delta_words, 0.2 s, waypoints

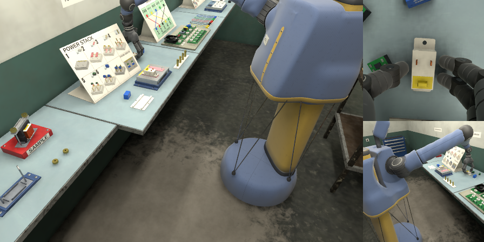R -302 730 1588, 6 99 11, 90 0 -43, 45, tips 0 -34 177, 15 33 178, -15 33 178. Base. Camera 1579, 2 63 77, 100 -3 0

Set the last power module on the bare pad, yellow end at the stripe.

R right 0 close 2t500502500i500498500m500498500 B500500500
